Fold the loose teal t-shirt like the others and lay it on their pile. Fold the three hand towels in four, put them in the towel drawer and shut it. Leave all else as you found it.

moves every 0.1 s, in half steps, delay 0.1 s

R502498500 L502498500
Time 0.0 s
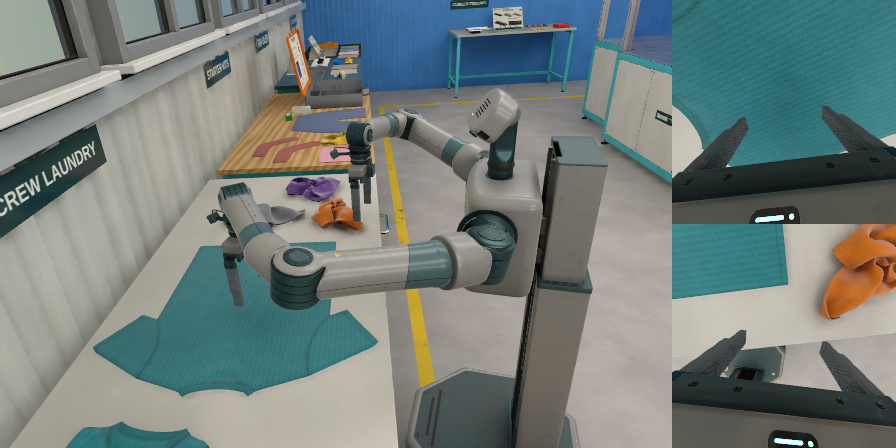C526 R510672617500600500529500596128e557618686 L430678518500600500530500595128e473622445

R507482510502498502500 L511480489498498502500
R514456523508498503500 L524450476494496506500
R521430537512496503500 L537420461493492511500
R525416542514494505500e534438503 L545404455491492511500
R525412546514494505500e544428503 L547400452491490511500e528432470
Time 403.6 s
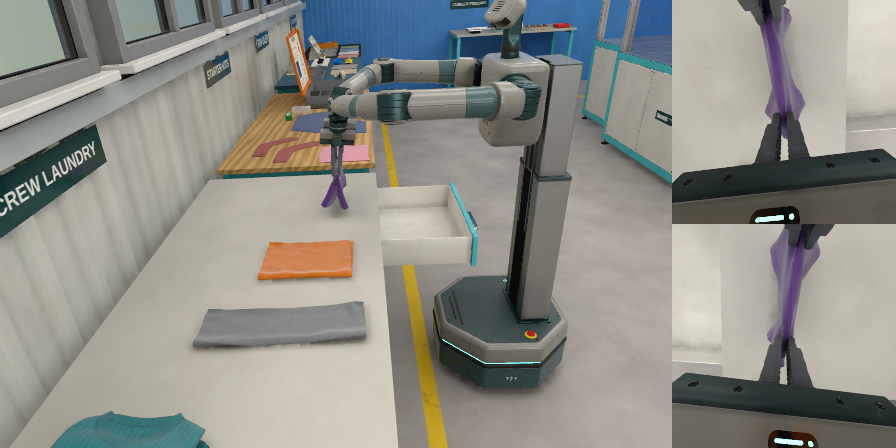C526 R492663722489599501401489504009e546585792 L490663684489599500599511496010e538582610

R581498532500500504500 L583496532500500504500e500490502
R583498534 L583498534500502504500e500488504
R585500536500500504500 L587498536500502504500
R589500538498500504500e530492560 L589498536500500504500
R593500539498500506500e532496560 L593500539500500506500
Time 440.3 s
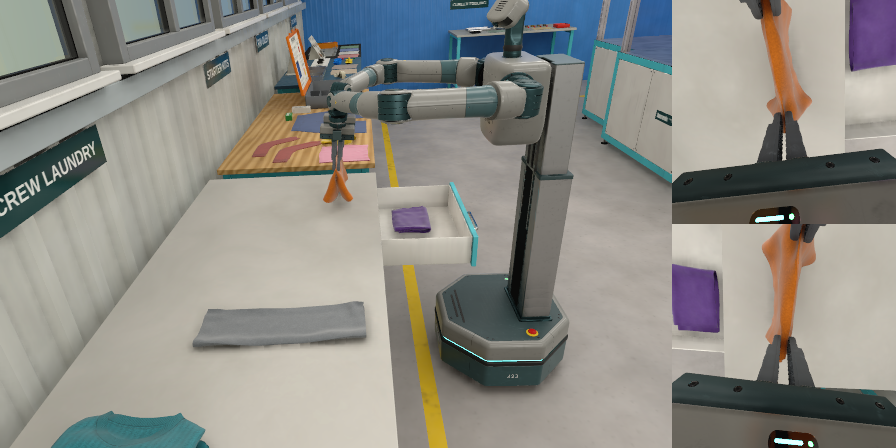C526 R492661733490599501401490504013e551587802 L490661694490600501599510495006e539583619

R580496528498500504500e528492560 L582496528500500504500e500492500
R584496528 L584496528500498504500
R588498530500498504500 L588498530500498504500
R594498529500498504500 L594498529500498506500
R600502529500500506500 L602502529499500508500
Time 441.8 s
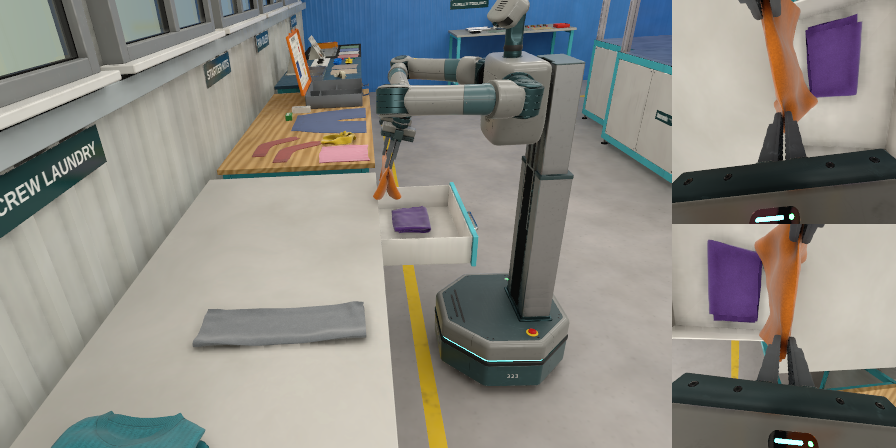C526 R542671748471596501404471504012e569595831 L540671709471596501596529497005e537585630

R516582501501500516500 L516584503501502516500
R510578499499500516500 L510580501501500518500
R502572498499500518500 L502574500501500518500
R498568498499500518500 L496568498501500518500
R490564499501500518500 L490564499501500518500
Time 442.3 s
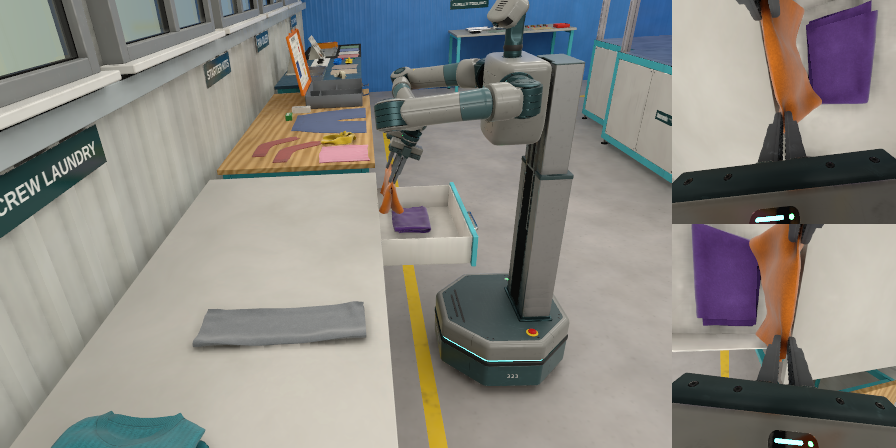C526 R544687749460592501408460504012e571609830 L543687710460592501592540496005e537599636

R486562499501500516500 L484560497501500518500
R486548499501500514500e506538494 L484548497501500514500
R492530499
hold
hold
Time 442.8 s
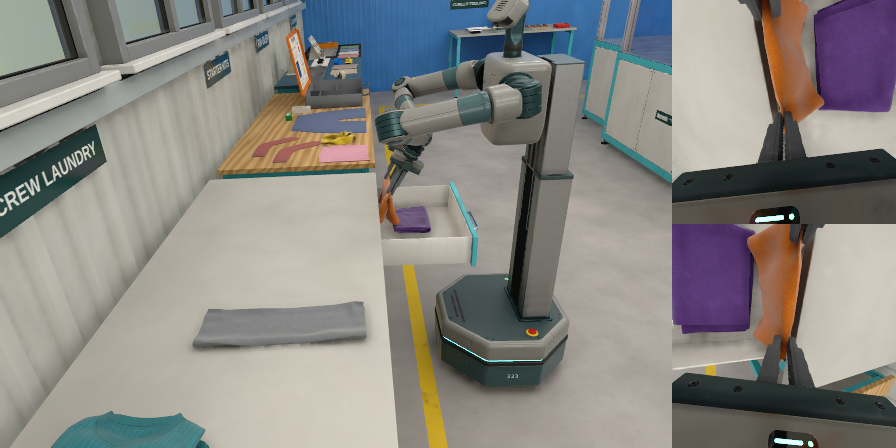C526 R541697749452588502412452504012e572616829 L540697710452588502588548497005e538606638

hold
hold
hold
hold
R500498498 L500500496
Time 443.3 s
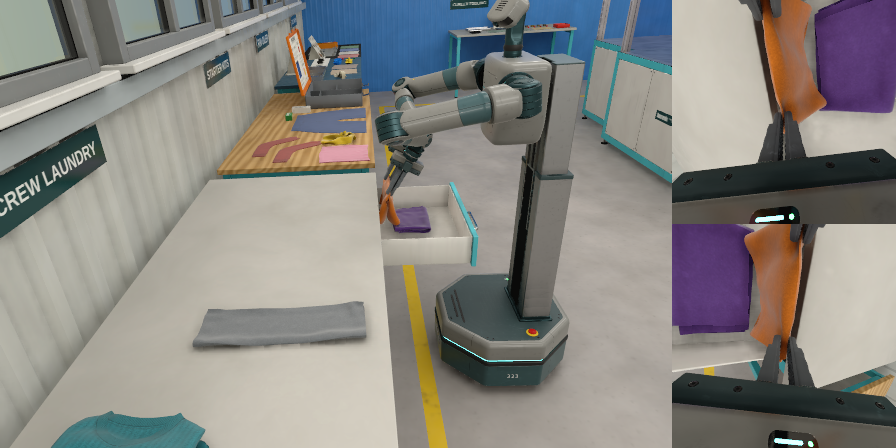C526 R541698749452588502413452504012e572616829 L540698710452588502588548497005e538607638

R498498498
hold
hold
R502498498
hold
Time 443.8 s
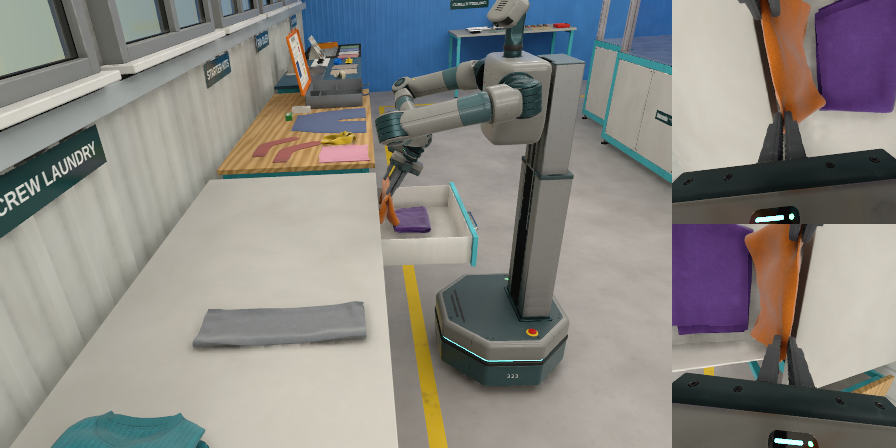C526 R541698749452588502413452504012e572616829 L539698709452588502588548497005e538607637

hold
hold
hold
hold
hold
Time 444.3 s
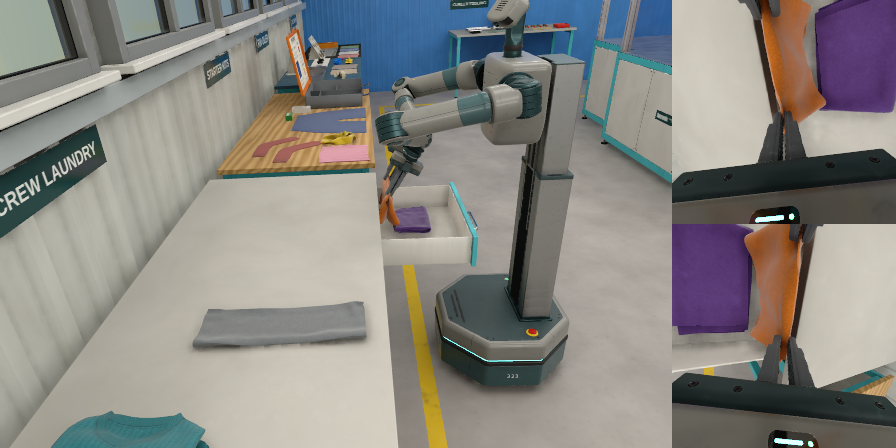C526 R541698749452588502413452504012e572616829 L539698709452588502588548497005e538607637

R508504497 L508504497498500502500
R516510495500500502500 L514510497
R524516494 L524516496500500504500
R530520494500500504500 L530520498500500504500e503520518
R538522495 L536522497500500504500
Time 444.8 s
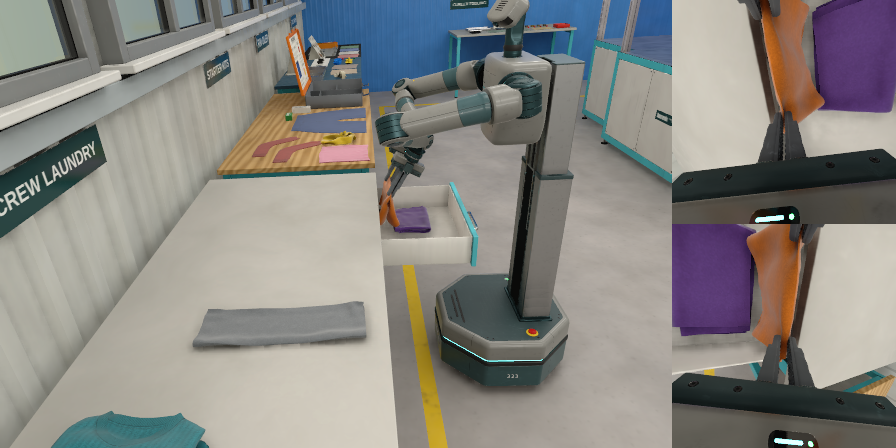C526 R543700748451587502413451504012e572619828 L542700709451587502587549496005e539609639

R546524495 L544524497
R554522496 L552524496
R558524496 L560524496
R560524496e510534493 L562524495500500500500
R562526495500500496500 L562528495500500496500
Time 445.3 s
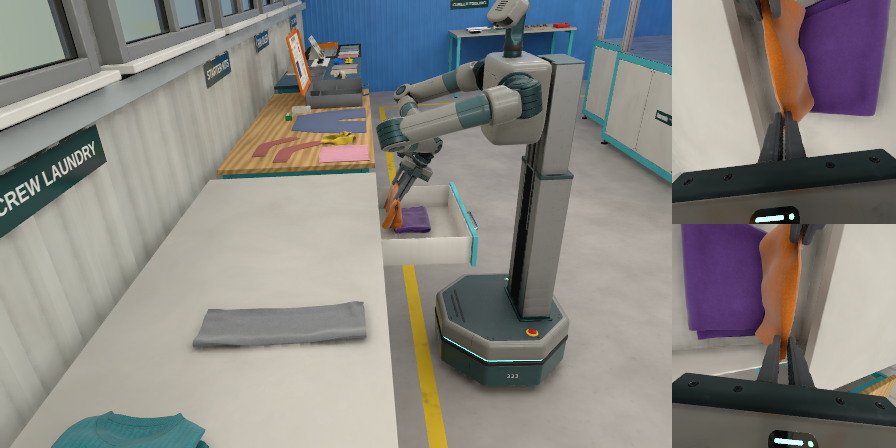C526 R552705748450587502413450504012e575627827 L551705709450587502586550496005e540616644

R558528498502500494500 L558528496500500494500
R552528498501500492500 L552528496499500492500
R546526497501500492500 L546526497
R542524497499500492500 L540524497500500494500
R534520497 L534520497500500494500e506518506
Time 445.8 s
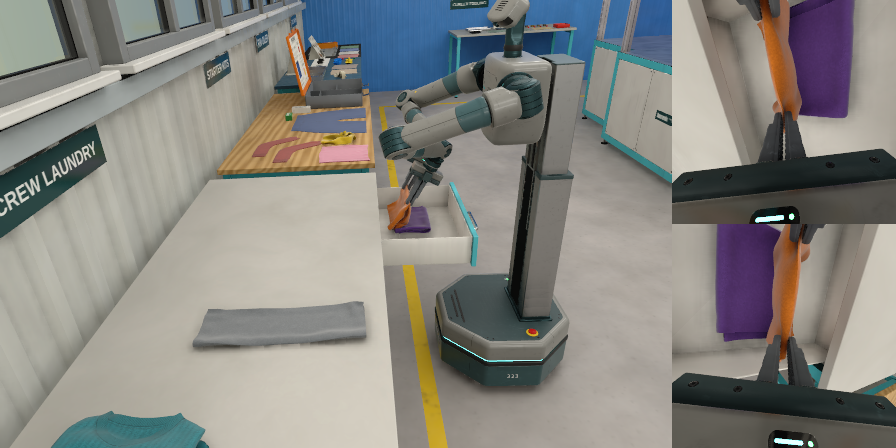C526 R563711747454589502411454503012e577633826 L561711708453588501588547496005e543624646

R528518498500500496500 L528518496e504514504
R518510499 Le502506502
R512506497500500498500 L510506497
R506500498
hold
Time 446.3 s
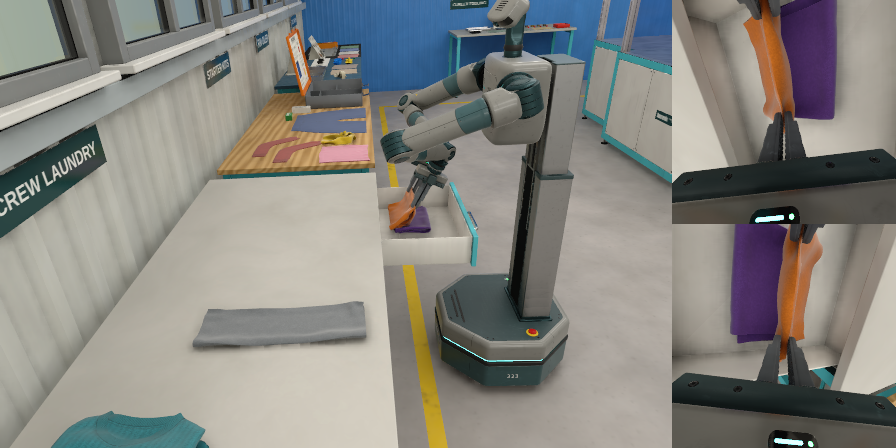C526 R567714747456590502410456503012e578635826 L565714708456590501589544496005e543626647

hold
L502498500
hold
L504498500
R508504499 L508504497
R514510499 L514510497502500498500
R520518499 L520518497
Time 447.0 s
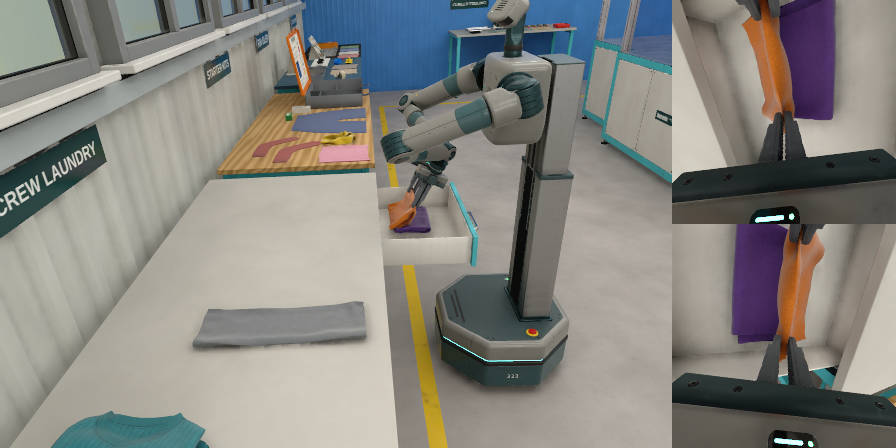C526 R568714747456590501410456504012e578635826 L566714708456590501590544496005e544627647

R524524496500500498500 L526524498
R530530496 L532530498502500498500
R534534496502500496500e507526489 L536534497502500496500
R536538497e509528489 L538538497
R536540495500500496500e509526489 L538540497
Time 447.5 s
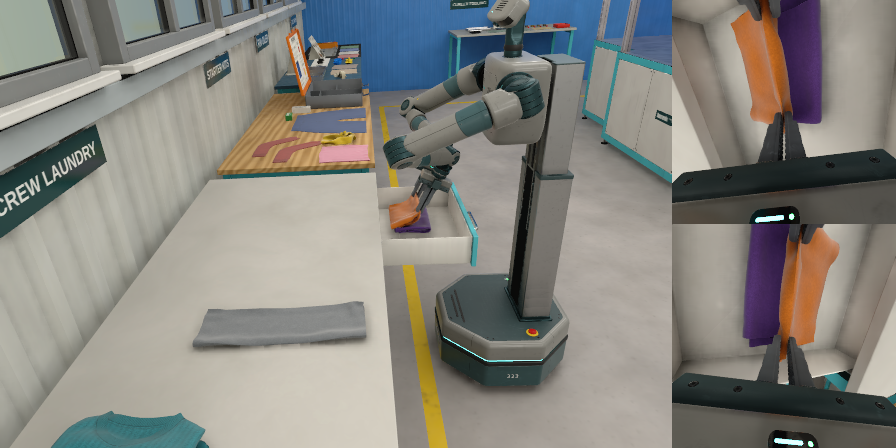C526 R573721747458591502410458503012e580640825 L572721708458591502591542497005e546633648

R536538495 L534538496500500496500
R532534496 L532534496
R526528498500500498500 L526528496
R520522499 L522522496
R514514497 L514514497
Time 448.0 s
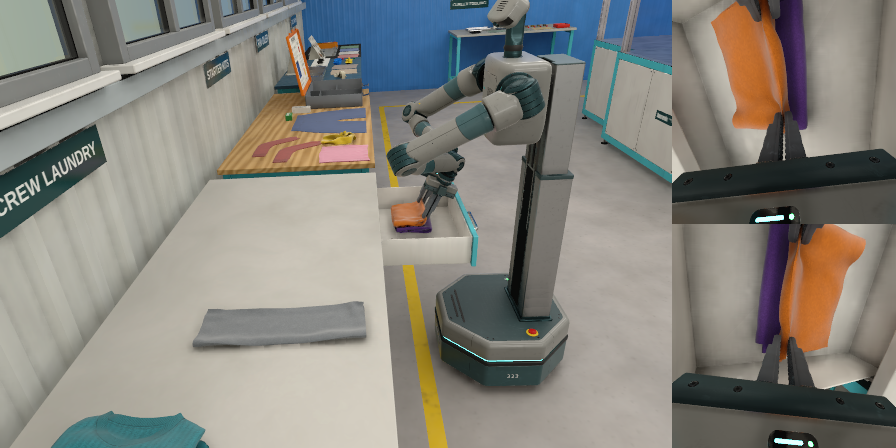C526 R579728747459591502409459504012e583645824 L578727707459591502591541497005e549640649

hold
hold
hold
hold
L502498498500500500510
L502498498500500500503
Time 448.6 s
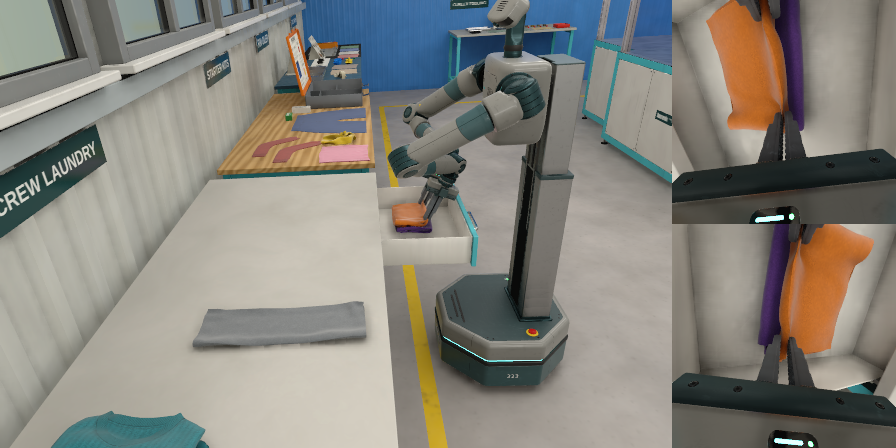C526 R580729746459591501409459504012e584646823 L579729707459591502591541497006e550641649

R502498500500500500510
R502498500500500500505
hold
L500498500500500500510
R502498498
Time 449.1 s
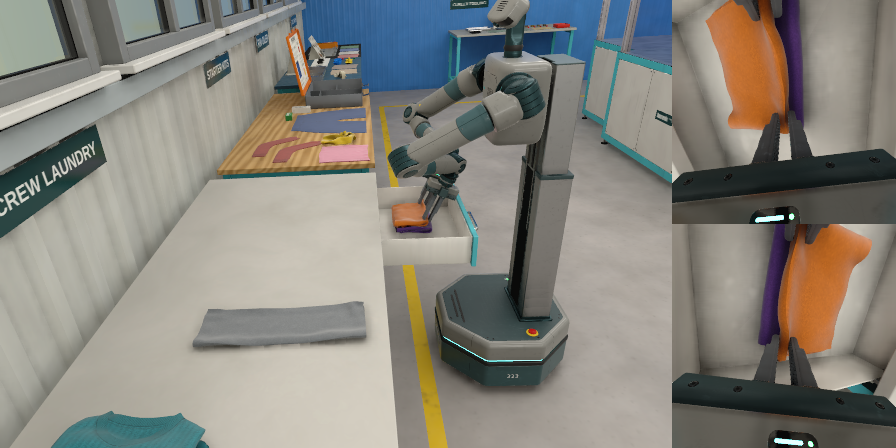C526 R580729746459591501409459504018e584646823 L579728707459591502591541497008e550640649

L500498498502500500496
L502498498
hold
L502500498500500500500
hold
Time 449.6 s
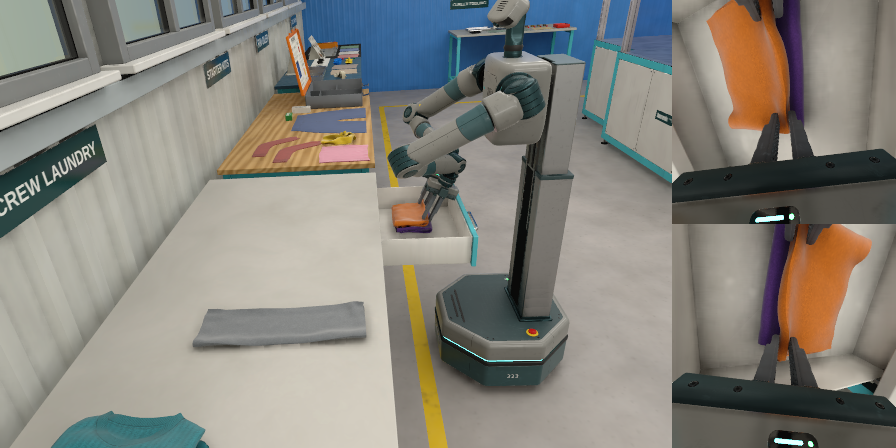C526 R580729746459591501409459504018e584646823 L579728707460591502591541497017e550640649

R502498500500500500511 L502500500500500500511
L502498500
hold
R502496498
hold
hold
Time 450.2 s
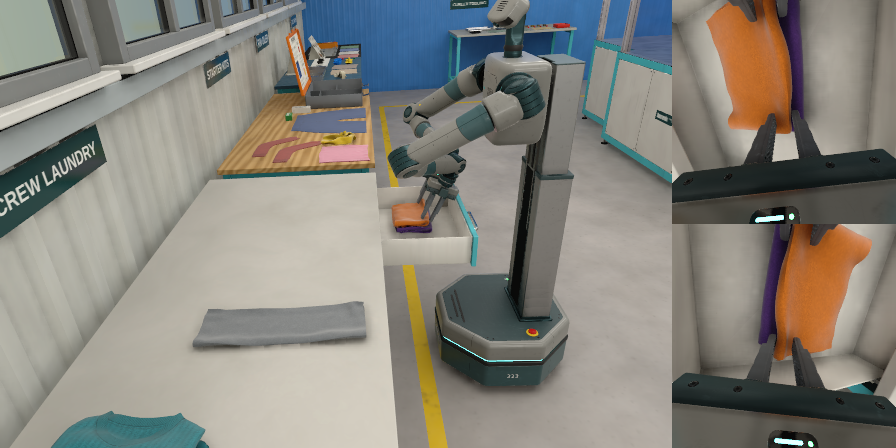C526 R580728746459591501409459504029e584646823 L579728707460591502591540497028e550640649

R502498498502500500506 L502498498500500500505
hold
hold
R502498498500500500500
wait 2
R512498499500500494500 L512498497500500494500e496490498
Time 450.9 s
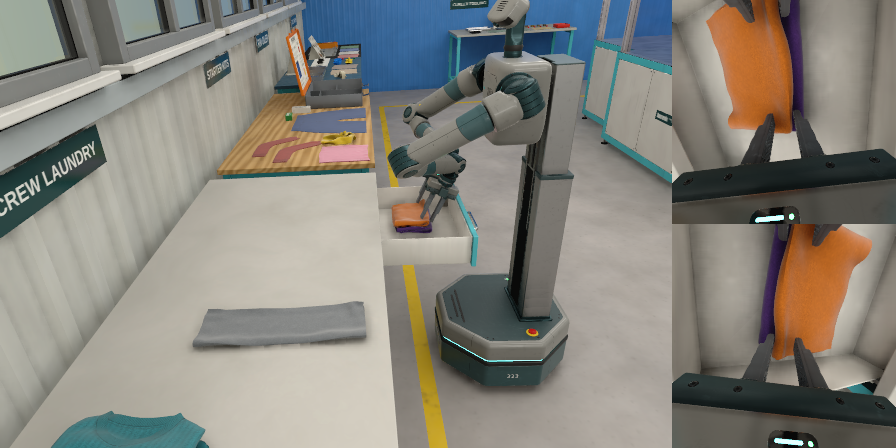C526 R580728746460591502409460503035e584646823 L579728707460592502591540497033e550640649

R522498498499500488500 L522498496499500486500
R532496498499500480500 L532494496499500480500
R538494497498500474500 L536494495498500474500
R538488497500500468500 L538490495498500468500
R534482497499500464500 L534482497497500464500
